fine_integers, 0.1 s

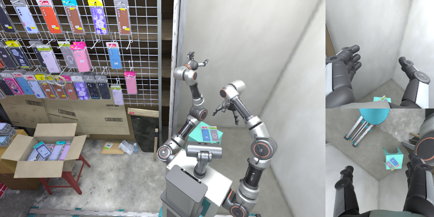R 409 38 1165, 0 0 -100, 0 100 0, 126, tips 0 -75 145, 23 74 147, 0 74 147, -23 74 147. L 563 365 1405, 100 3 3, 3 -100 0, 93, tips 0 56 145, 23 -54 147, 0 -54 147, -23 -54 147. Base. Camera -482 -154 1995, 57 46 -68, 63 -78 0
40865,3850,116457,-8,-31404,-49,12610,0,-7530,14509,2303,7363,14674,0,7364,14674,-2303,7364,14674,56266,36536,140522,-21691,-259,-22401,9314,0,5637,14466,2303,-5435,14655,0,-5447,14661,-2303,-5390,14656,0,0,0

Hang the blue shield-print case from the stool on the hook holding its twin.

40809,3967,116468,-14,-31420,-3,12610,0,-7528,14510,2303,7360,14675,0,7360,14675,-2303,7360,14675,56184,36708,140500,-21695,-262,-22415,9339,0,5642,14457,2303,-5484,14648,0,-5501,14645,-2303,-5426,14653,2654,-3382,-688
